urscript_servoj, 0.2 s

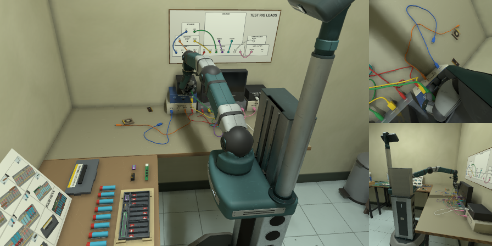R joints 81 60 39 70 -90, 130 -696 973, -57 -24 -78, 81 1 -59, 0, tips 18 35 107, 19 53 108, 7 46 63. Torso joints 606. Base. Camera 346 767 1633, -10 -85 -51, -99 11 2
servoj([1.4217, 1.0512, 0.6791, 1.2172, -1.5732])
rq_move(255)
set_thumb([0.018, 0.035, 0.107])
set_index([0.019, 0.053, 0.108])
set_middle([0.007, 0.046, 0.063])
set_torso([0.606])
set_base([0.000, 0.000, 0.0000])

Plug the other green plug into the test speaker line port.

servoj([1.4227, 1.1030, 0.5789, 1.2609, -1.5758])
rq_move(254)
set_thumb([0.018, 0.049, 0.099])
set_index([0.023, 0.036, 0.094])
set_base([0.000, 0.000, 0.0002])
